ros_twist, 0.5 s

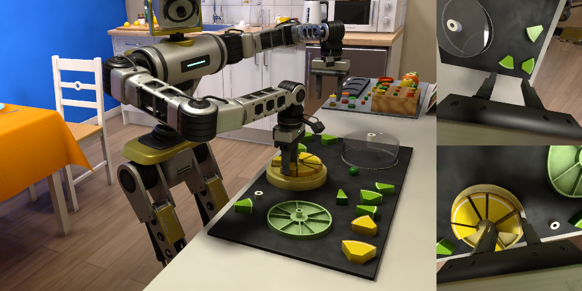R 404 47 886, 0 0 -100, 20 -98 0, 48. L 344 370 996, 0 0 -100, -98 -21 0, 53. Base. Camera 984 -874 1411, -62 68 -39, 75 66 -5

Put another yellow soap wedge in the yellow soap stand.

right_twist: {linear: {x: 0.000, y: 0.001, z: -0.012}, angular: {x: 0.00, y: 0.00, z: 0.00}}
right_gripper: {position: 0.038}
left_twist: {linear: {x: 0.000, y: 0.000, z: 0.000}, angular: {x: 0.00, y: 0.00, z: 0.00}}
left_gripper: {position: 0.053}
cmd_vel: {linear: {x: 0.000, y: 0.000}, angular: {z: 0.000}}
